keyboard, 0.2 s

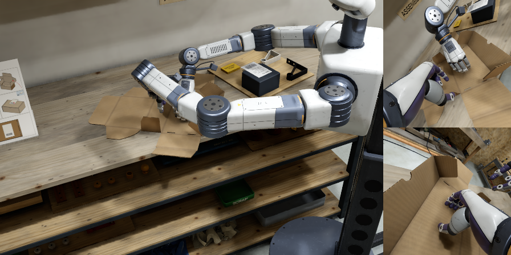R -46 1103 1538, 0 100 3, -20 3 -98, 52, tips 15 13 125, 21 81 125, 4 81 125, -12 81 122, -27 83 109. L -139 990 1433, 4 100 -2, -14 -1 -99, 20, tips 15 -22 124, 15 -72 125, 6 -43 74, -10 -40 66, -21 -39 60. Base. Camera 1121, -2 61 79, 100 3 0

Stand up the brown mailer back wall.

R> w1 x1 L> a40 f5 w7 i1 j7
